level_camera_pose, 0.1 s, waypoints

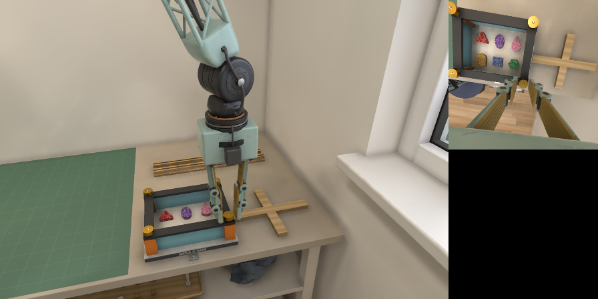R -4 498 585, 0 100 0, 97 0 24, 33. Base. Camera 1404, -1 48 87, 100 3 0
R499625396500600500597500524033 B500500500

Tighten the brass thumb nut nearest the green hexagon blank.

R499624396500600500574501568033
